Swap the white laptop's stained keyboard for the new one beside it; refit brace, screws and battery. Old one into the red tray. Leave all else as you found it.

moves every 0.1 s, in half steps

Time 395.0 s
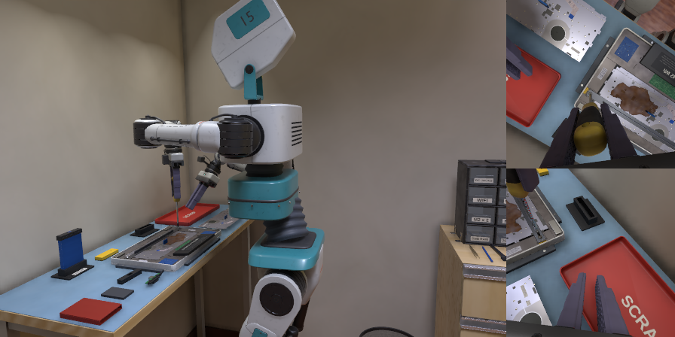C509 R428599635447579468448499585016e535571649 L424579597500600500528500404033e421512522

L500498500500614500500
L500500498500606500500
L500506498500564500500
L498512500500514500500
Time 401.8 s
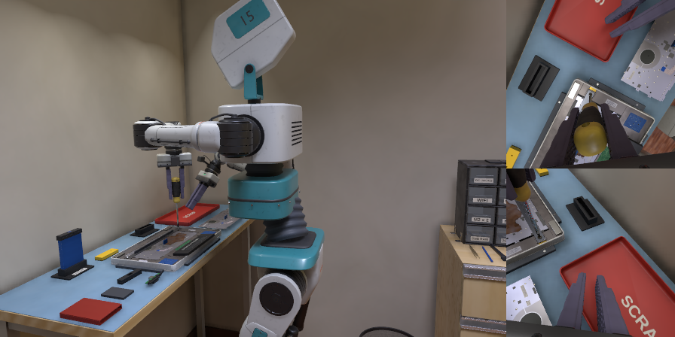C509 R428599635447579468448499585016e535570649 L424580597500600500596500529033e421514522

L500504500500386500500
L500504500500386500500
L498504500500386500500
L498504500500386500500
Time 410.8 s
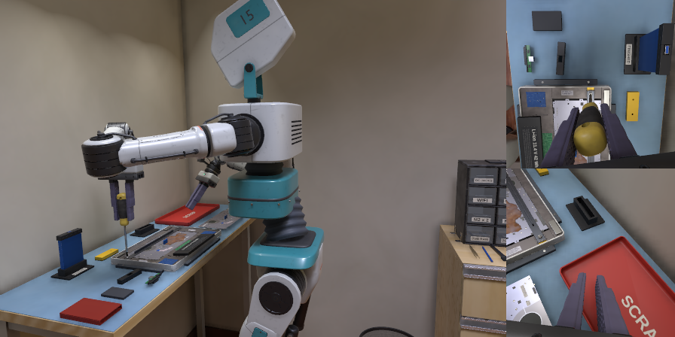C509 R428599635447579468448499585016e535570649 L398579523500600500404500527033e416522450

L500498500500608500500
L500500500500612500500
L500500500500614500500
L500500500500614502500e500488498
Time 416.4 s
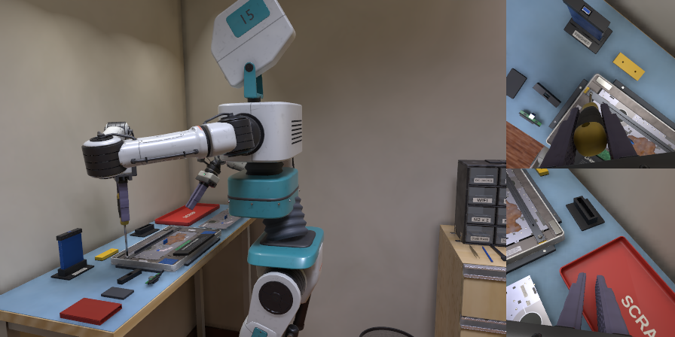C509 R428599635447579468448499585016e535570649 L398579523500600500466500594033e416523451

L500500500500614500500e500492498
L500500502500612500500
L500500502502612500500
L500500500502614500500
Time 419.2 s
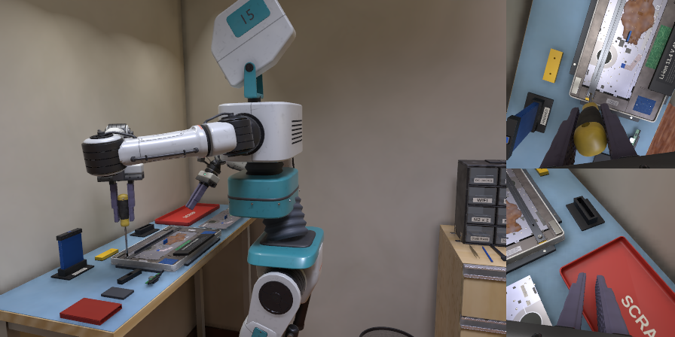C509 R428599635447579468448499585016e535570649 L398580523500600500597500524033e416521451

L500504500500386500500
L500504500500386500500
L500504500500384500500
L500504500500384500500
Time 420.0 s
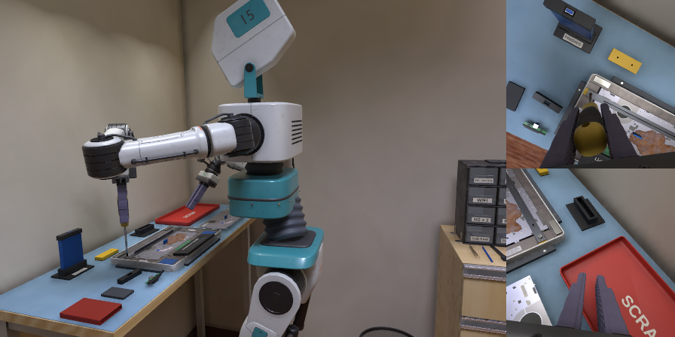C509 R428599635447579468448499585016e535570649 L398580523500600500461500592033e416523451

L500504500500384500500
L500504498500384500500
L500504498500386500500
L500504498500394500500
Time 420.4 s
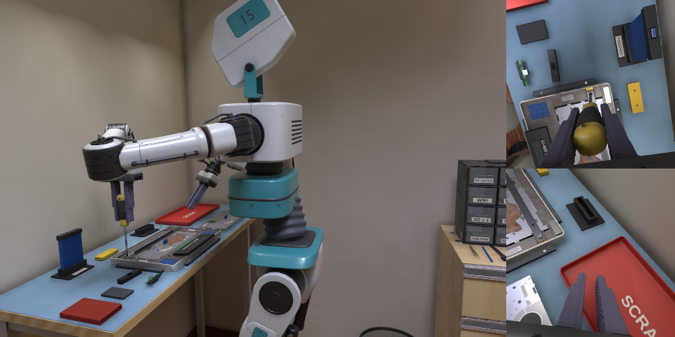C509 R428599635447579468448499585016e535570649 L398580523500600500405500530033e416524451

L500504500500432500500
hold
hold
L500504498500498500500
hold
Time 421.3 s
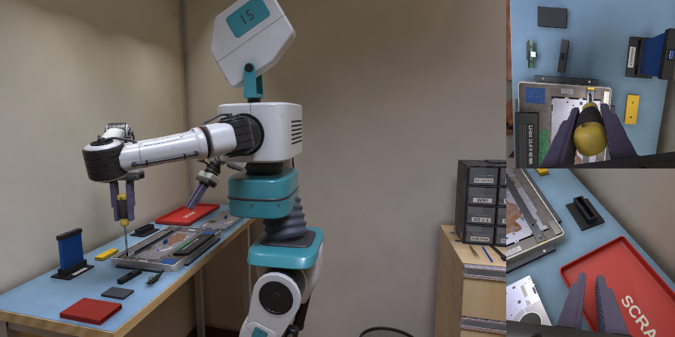C509 R428599635447579468448499585016e535570649 L398579523500600500401500513033e416525451

L500496500500590500500e500488496
L500500500500610500500
L498498500500612500500
L500498500500612500500
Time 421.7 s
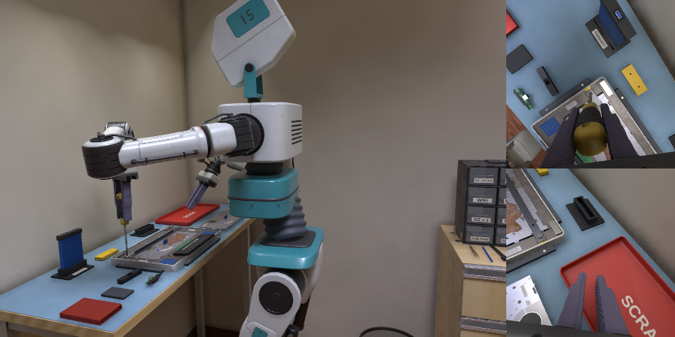C509 R428599635447579468448499585016e535570649 L398579523500600500430500571033e416523451

L500500500500614500500
L500500500500614500500
L500500500500612500500
L500500500500612500500
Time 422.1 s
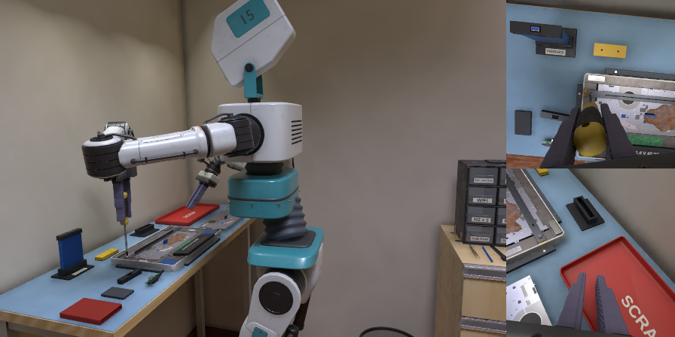C509 R428599635447579468448499585016e535570649 L398579523500600500520500598033e416523451

L500500500502614500500
L500498500502614500500
L500498500500612500500
L500500502500612500500e498488502
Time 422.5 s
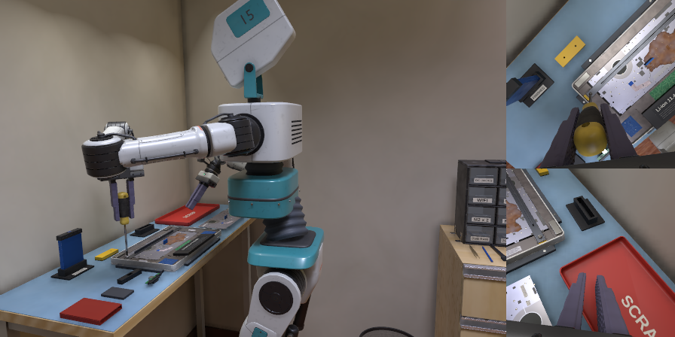C509 R428599635447579468448499585016e535570649 L398579523500600500582500557033e416522451

L502500500500614500500
L502500500500614500500
L500500500500614500500
L500500500500614500500
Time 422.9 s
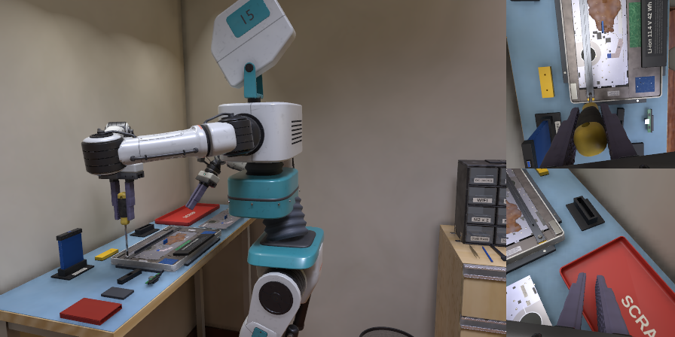C509 R428599635447579468448499585016e535570649 L398579523500600500593500464033e416521451

L500498500500612500500
L500498500500612500500
L500500500500614500500
L500500500500614500500
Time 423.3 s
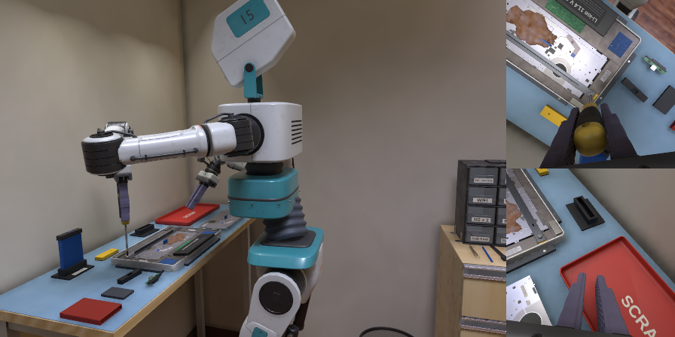C509 R428599635447579468448499585016e535570649 L398579523500600500533500406033e416521450

L500500498500606500500
L500506498500564500500
L500512500500514500500
L500510500498456500500
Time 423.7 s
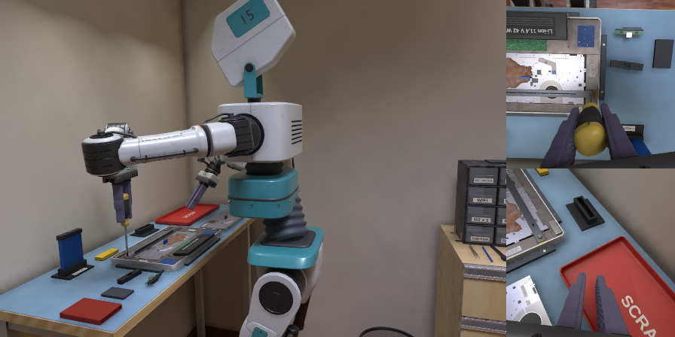C509 R428599635447579468448499585016e535570649 L398580523500600500484500401033e416521450

L500504500498410500500
L500502500500390500500e500498500
L500502500500384500500
L500502500500384500500
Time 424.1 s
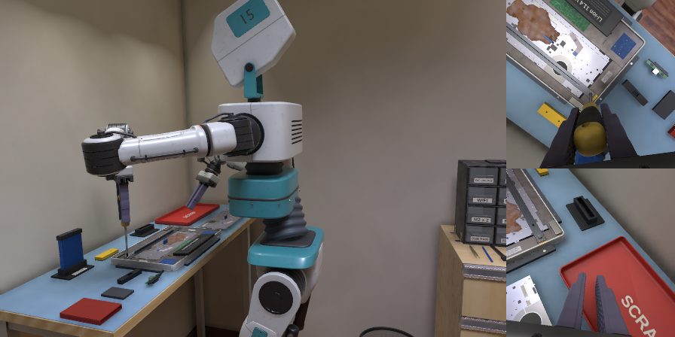C509 R428599635447579468448499585016e535570649 L398580523500600500558500419033e416521451

L500504500500386500500
L500504500500388500500
L500504500500388500500
L500504500500386500500
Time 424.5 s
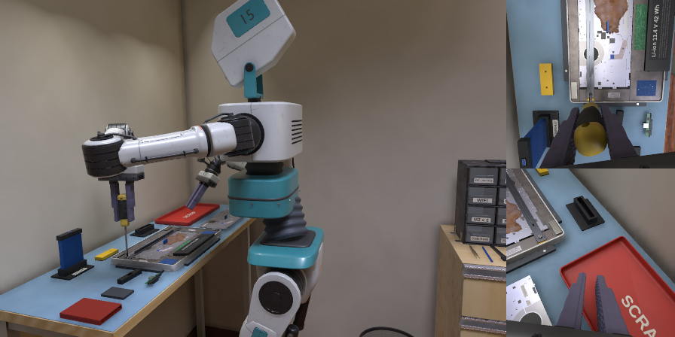C509 R428599635447579468448499585016e535570649 L398580523500600500600500492033e416523451

L500504500500386500500e500500500
L500504500500386500500
L500504500500386500500
L500504500500388500500
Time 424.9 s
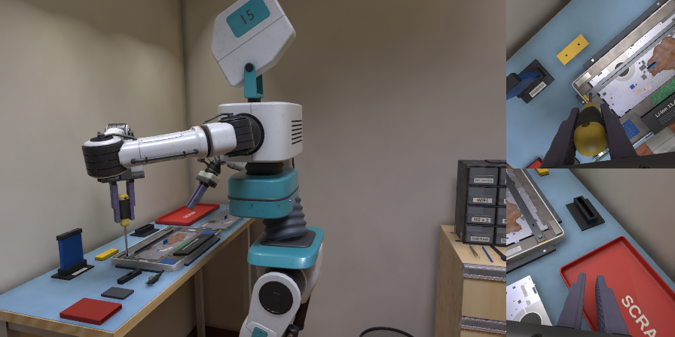C509 R428599635447579468448499585016e535570649 L398580523500600500570500571033e416523451

L500504500500388500500
L500504500500386500500
L500504500500386500500
L500504500500386500500
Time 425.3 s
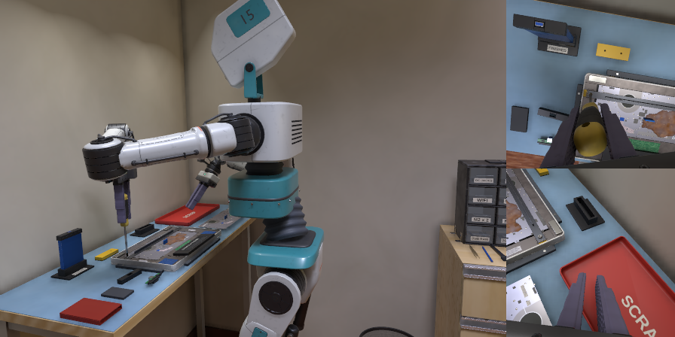C509 R428599635447579468448499585016e535570649 L398580523500600500491500600033e416524451

L500504500500388500500e502500494
L500504498500388500500
L500504500500386500500
L500504500500386500500
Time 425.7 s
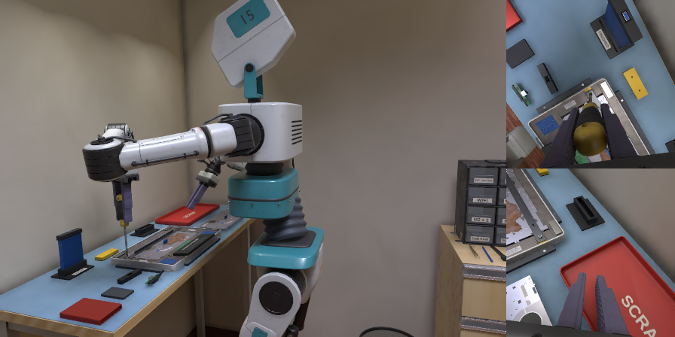C509 R428599635447579468448499585016e535570649 L398580523500600500418500558033e416525451

L500504500500394500500
L500504500500436500500
L500504500500478500500
hold
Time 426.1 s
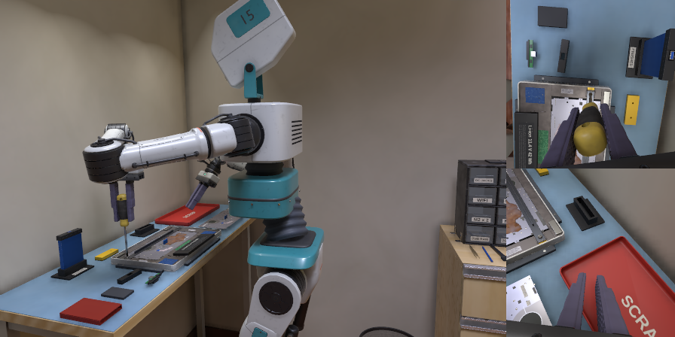C509 R428599635447579468448499585016e535570649 L398580523500600500401500510033e416525451

hold
L500496500
L500490500500510500500
L500490500500550500500
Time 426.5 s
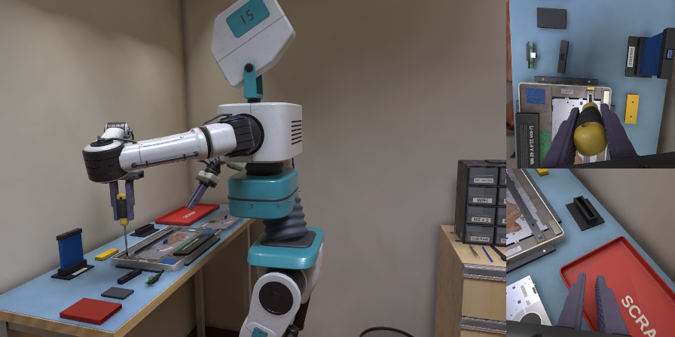C509 R428599635447579468448499585016e535570649 L398579523500600500402500518033e416525451

L502496500500592500500
L500498500500610500500
L500498500500612500500
L500500500500612500500
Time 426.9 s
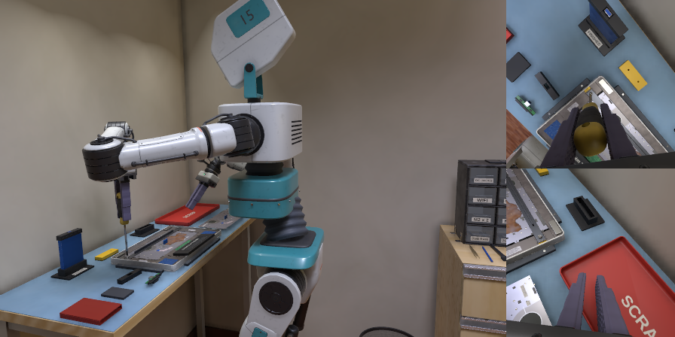C509 R428599635447579468448499585016e535570649 L398578523500600499447501585033e416524452

L500500500502614500500
L500500500502614500500e500488498
L500500500500612500500
L500498500500612502500
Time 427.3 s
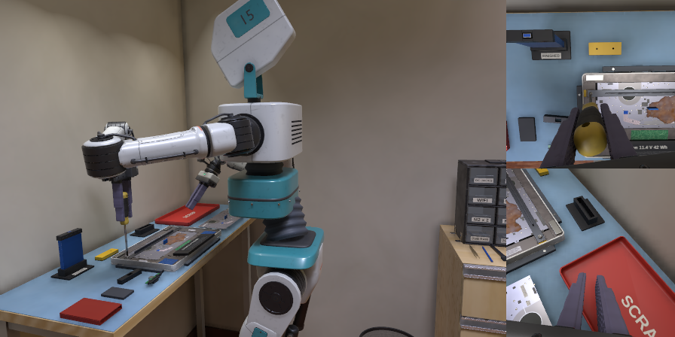C509 R428599635447579468448499585016e535570649 L398579523500600500530500595033e416523451

L500500500500614500500
L500500500500614500500
L500500500500612500500
L500498500500612500500
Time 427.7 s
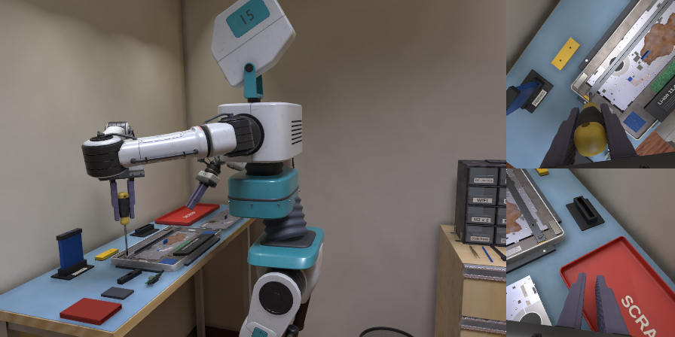C509 R428599635447579468448499585016e535570649 L398579523500600500592500539033e416522451

L500500500500614500500
L500500500500614500500
L500500500500612500500
L500500500500612500500
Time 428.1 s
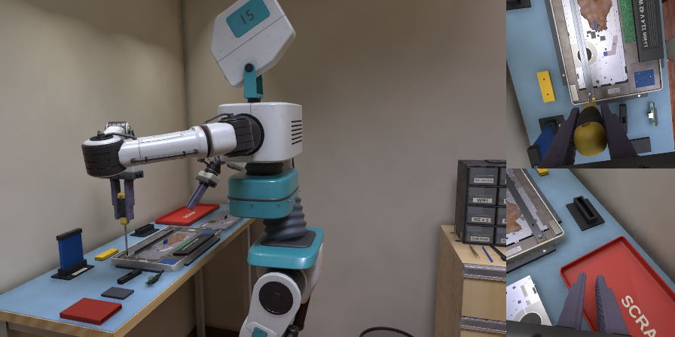C509 R428599635447579468448499585016e535570649 L398579523500600500589500455033e416522451

L502500500500614500500
L500498500500614500500e500490498
L500498500498614500500
L500500500498614500500
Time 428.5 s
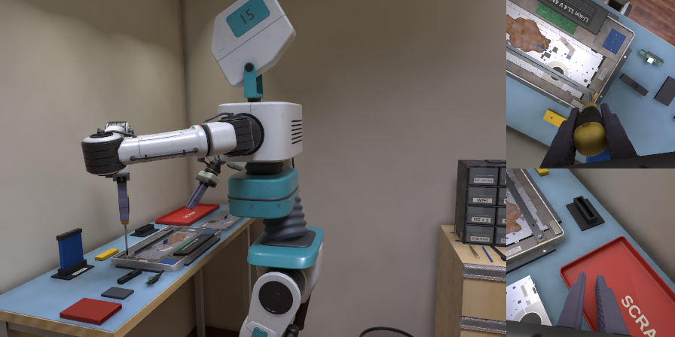C509 R428599635447579468448499585016e535570649 L398578523500600500533500405033e416521451

L500502500500604500500
L500506500500564500500
L500512500500514500500
L500508500500456500500
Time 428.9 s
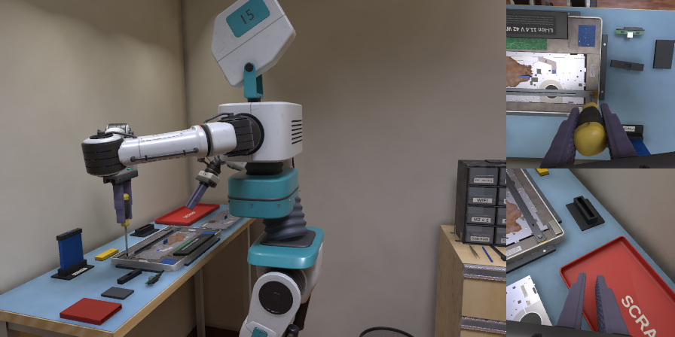C509 R428599635447579468448499585016e535570649 L398580523500600500490500400033e416521450

L500502500500410500500
L500502500500390500500
L500502500500386500500
L500502500500386500500
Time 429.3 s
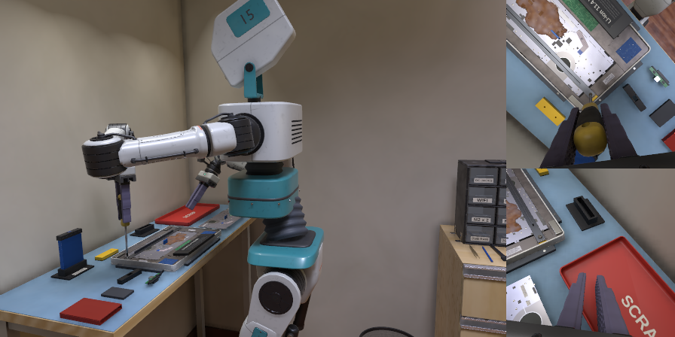C509 R428599635447579468448499585016e535570649 L398580523500600500567500426033e416522451

L500502500500388500500e500496498
L500502500500388500500
L500502500502386500500
L500502500502386500500
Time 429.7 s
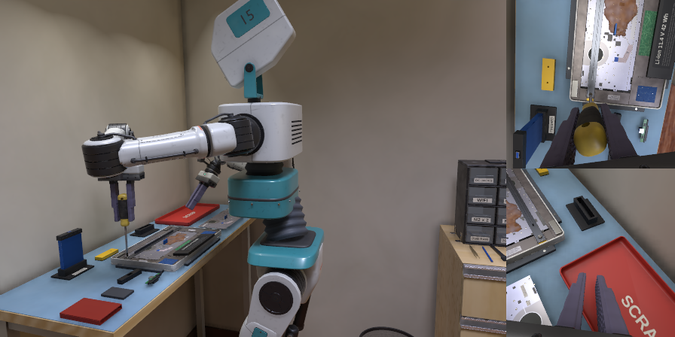C509 R428599635447579468448499585016e535570649 L398580523500600500600500503033e416522451

L500504500500386500500
L500504500500386500500
L500504500500388500500
L500504500500388500500
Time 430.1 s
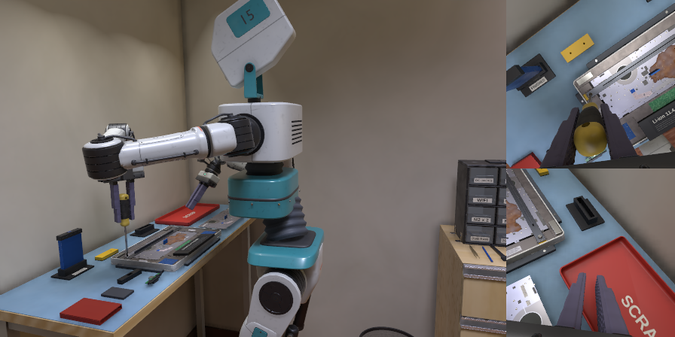C509 R428599635447579468448499585016e535570649 L398580523500600500563500578033e416524451

L500504500500386500500
L500504500502386500500
L500504500502386500500
L500504500500386500500e500500500
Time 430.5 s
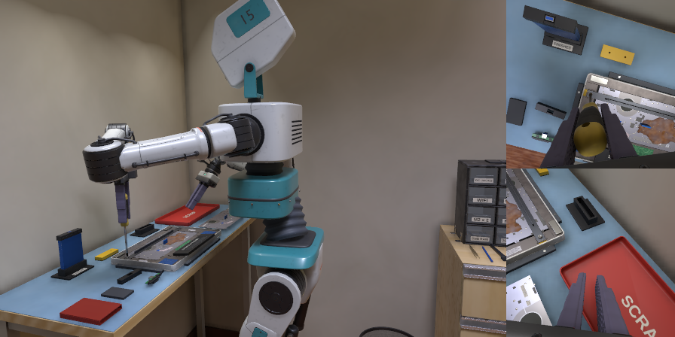C509 R428599635447579468448499585016e535570649 L398580523500600500480500598033e416525451

L500504500500388500500
L500504500500388500500
L500504498500386500500
L500504498500386500500
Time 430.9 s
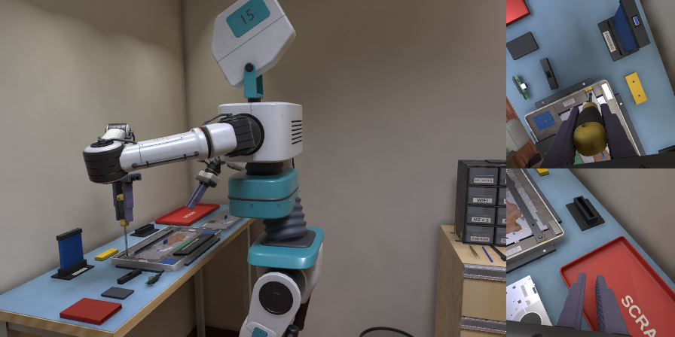C509 R428599635447579468448499585016e535570649 L398580523500600500413500548033e416526451

L500504498500394500500
L500504500500434500500
hold
hold
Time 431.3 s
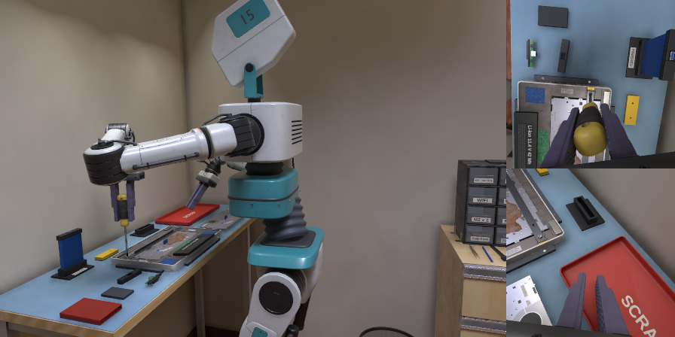C509 R429599635447579468448499585016e535570649 L398580523500600500401500510033e416527452

hold
L500496500
L500490500500508500500
L500490500500548500500
L498494500500592500500
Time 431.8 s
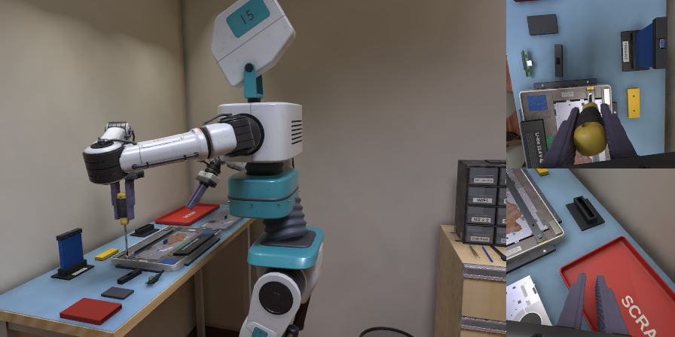C509 R428599635447579468448499585016e535570649 L398578523500600500406500535033e416526452

L498498500500610500500
L500500500500612500500
L500500500500614500500
L500500500500614500500e500488496
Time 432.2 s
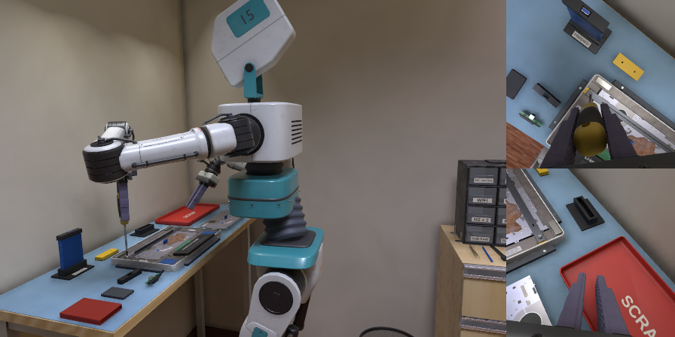C509 R428599635447579468448499585016e535570649 L398578523500600500467500594033e416525451

L500500500500612500500
L500498500500612500500
L500500500500614500500
L500500500500614500500
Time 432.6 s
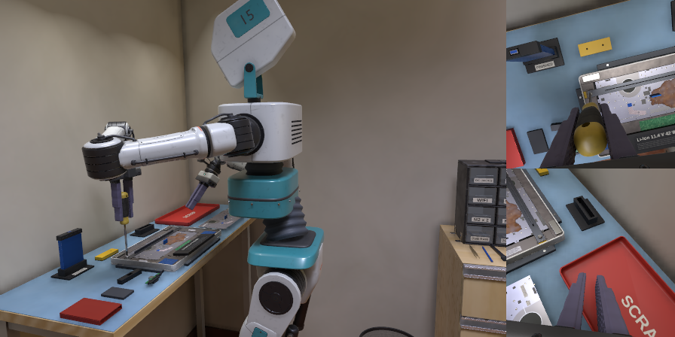C509 R428599635447579468448499585016e535570649 L398579523500600500550500586033e416523451

L500498500500612500500
L502498500500612500500
L502500500500614500500
L500500500500614500500
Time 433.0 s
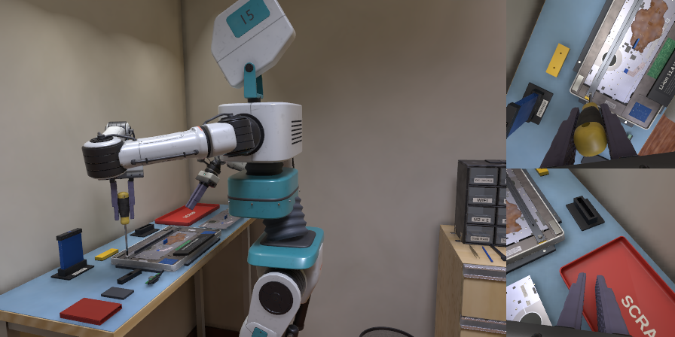C509 R428599635447579468448499585016e535570649 L398578523500600500598500517033e416523451

L500500500500614500500
L500500500500612500500
L500500500500612500500
L500498500500614500500
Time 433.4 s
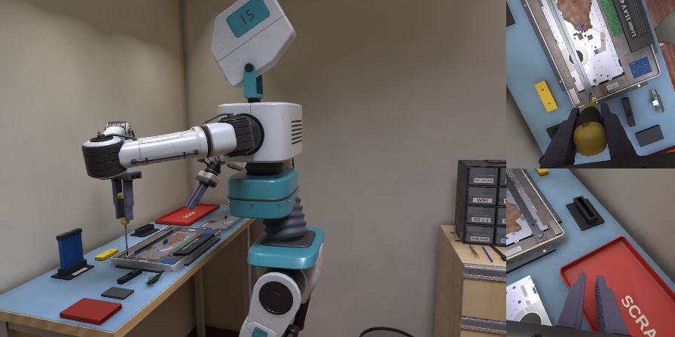C509 R428599635447579468448499585016e535570649 L398578523500600500577500436033e416523451

L500498500498614500500e498492502
L500500500498614500500
L500500500500614500500
L500502500500604500500
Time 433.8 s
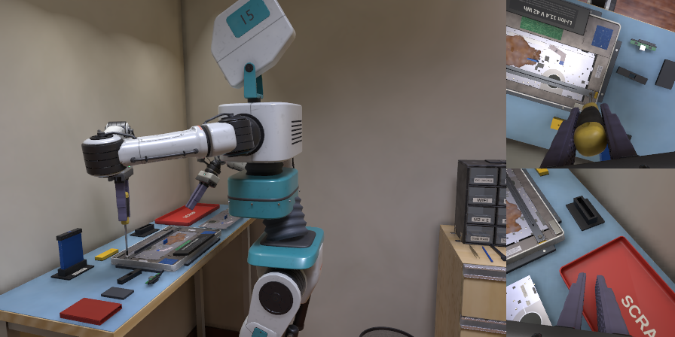C509 R428599635447579468448499585016e535570649 L398578523500600500501500400033e416522451

L500506500500564500500
L500512500500514500500
L500510500500456500500
L500504500500410500500
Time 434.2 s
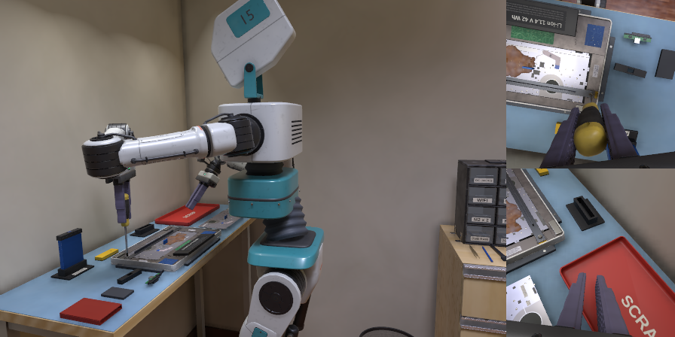C509 R428599635447579468448499585016e535570649 L398580523500600500508500400033e416522451

L500502500500390500500
L500502500500386500500e500500500
L500502500500386500500
L500502500500384500500
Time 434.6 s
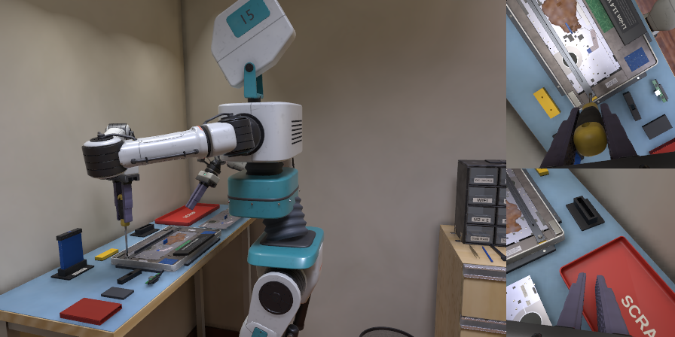C509 R428599635447579468448499585016e535570649 L398580523500600500581500441033e416523451

L500502500500386500500
L500502500502386500500
L500502500502386500500
L500502500500388500500
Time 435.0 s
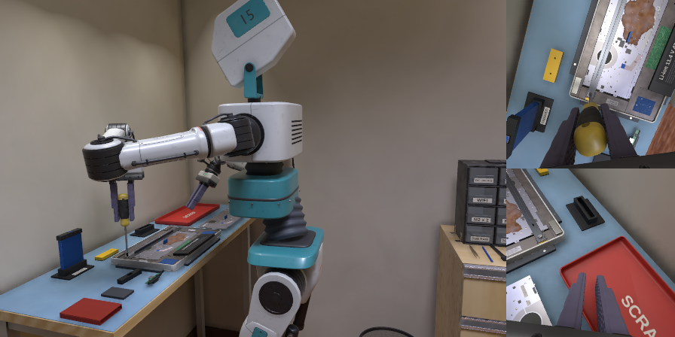C509 R428599635447579468448499585016e535570649 L398580523500600500597500524033e416524451

L500502500500388500500e500500500
L500502500500386500500
L500502500500386500500
L500502500500386500500
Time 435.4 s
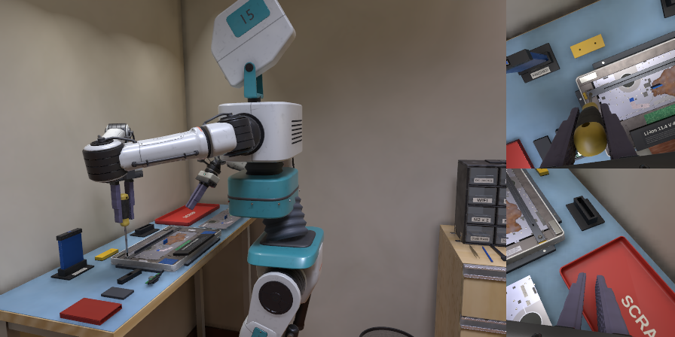C509 R428599635447579468448499585016e535570649 L398580523500600500544500590033e416525451

L500502500500386500500
L500502500500388500500
L500502500500388500500
L500502500500386500500e500498498
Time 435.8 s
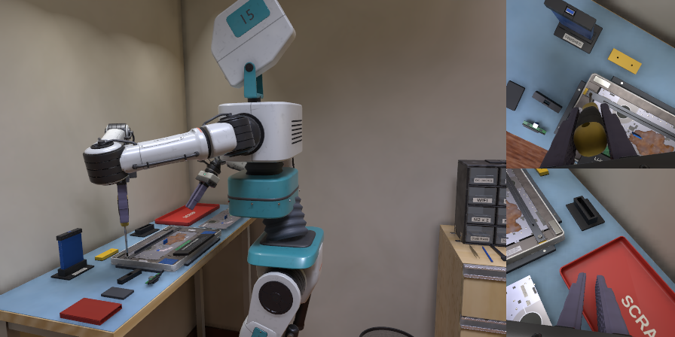C509 R428599635447579468448499585016e535570649 L398580523500600500460500592033e416526452

L500502498500386500500
L500502498500388500500
L500494498500388500500
L500488500500394500500
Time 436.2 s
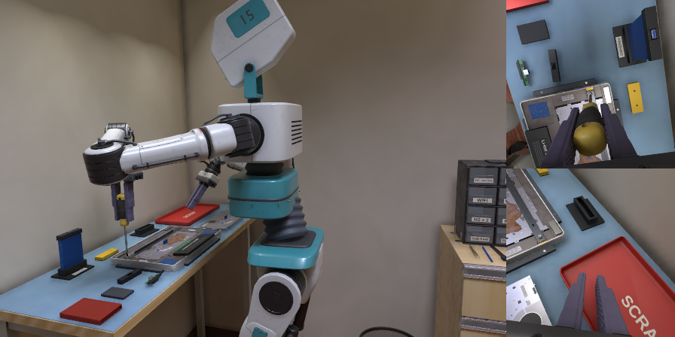C509 R428599635447579468448499585016e535570649 L398579523500600500404500529033e416526451

L500490500500434500500
L500496500
hold
hold
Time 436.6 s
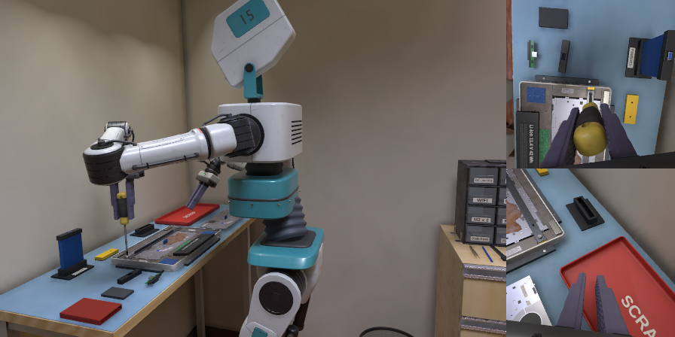C509 R428599635447579468448499585016e535570649 L398578523500600500401500511033e416526451

R497500482500500498500 L498482498500500502500
R494498460502498496500 L493464490502500506500
R488496435504496494500 L478452463507500516500
R482494411505494492500 L464444438514500527500
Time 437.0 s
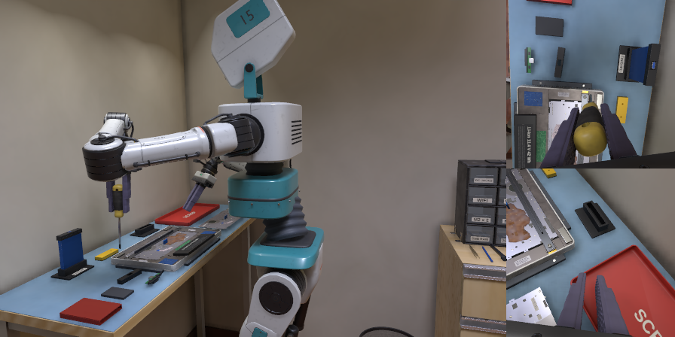C509 R426599624451581469446500584016e531571649 L395570517491599504401490511033e418524447

R482492397505492492500e433520480 L455438427516500535500
R481494393505492492500e426524471 L455436423516500537500
R482502399505494492500e428520466 L455438427516500535500
R485510413505494492500e440516466 L460444432514500533500
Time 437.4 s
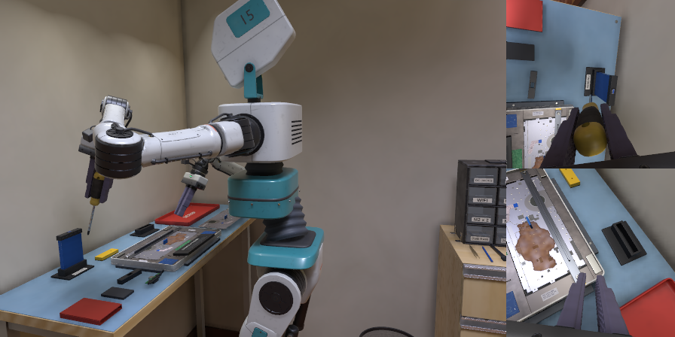C509 R422599601458586470442500581016e516575643 L385556501464592516408462508033e433519426

R491522446 L471458450512500525500
R497530478 L482472469507500516500
R500522496 L491486487502500508500
hold
